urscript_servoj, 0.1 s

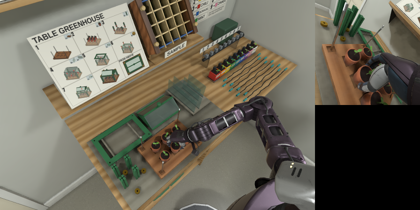R joints 73 51 -91 127 42 -61 56, 438 -80 83, 0 0 -100, 87 50 0, 43, tips 12 10 104, 20 66 105, 5 66 105, -9 35 47, -18 35 43. Torso joints 698. Base. Camera 202 249 926, 45 -40 -80, -65 -76 2
servoj([1.2658, 0.8960, -1.5953, 2.2224, 0.7328, -1.0656, 0.9825])
rq_move(120)
set_thumb([0.012, 0.010, 0.104])
set_index([0.020, 0.066, 0.105])
set_middle([0.005, 0.066, 0.105])
set_ring([-0.009, 0.035, 0.047])
set_little([-0.018, 0.035, 0.043])
set_torso([0.698])
set_base([0.000, 0.000, 0.0000])

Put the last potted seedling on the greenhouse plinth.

servoj([1.2508, 0.8932, -1.6003, 2.2168, 0.7125, -1.0616, 0.9852])
rq_move(166)
set_thumb([0.014, 0.023, 0.102])
set_index([0.019, 0.059, 0.104])
set_middle([0.005, 0.059, 0.103])
set_ring([-0.009, 0.035, 0.048])
set_base([0.000, 0.000, -0.0001])
